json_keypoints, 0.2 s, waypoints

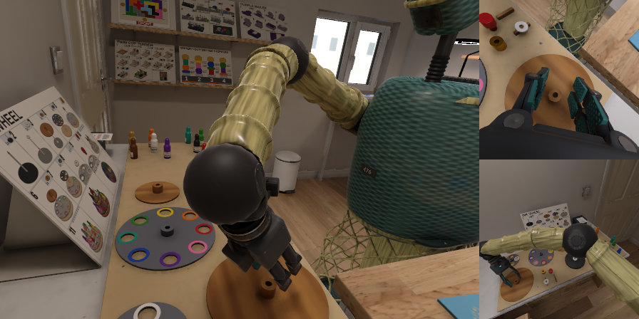R 676 277 958, -52 -24 -82, -42 91 0, 47. Camera 883 577 1282, -36 -86 -38, -93 35 9
{"arm": {"points": [738.1, 305.5, 1056.9, 690.1, 246.4, 958.3, 662.0, 306.9, 958.3]}}

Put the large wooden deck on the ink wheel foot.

{"arm": {"points": [736.7, 305.7, 1045.2, 688.7, 246.7, 946.6, 660.6, 307.2, 946.6]}}
